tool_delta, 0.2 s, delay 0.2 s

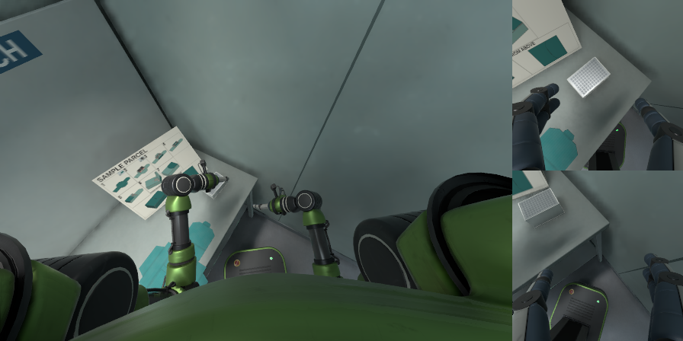R 59 753 282, -28 82 50, 87 0 49, 126, tips 0 -75 146, 12 74 147, -12 74 147. L -197 696 345, -6 89 46, 99 -1 15, 109, tips 0 64 145, 12 -63 147, -12 -63 147. Base. Camera 906, 0 87 50, 100 0 0

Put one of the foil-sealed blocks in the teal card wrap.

R500500500 L508406502520492464501t500500500i500499500m500500500 B500500500
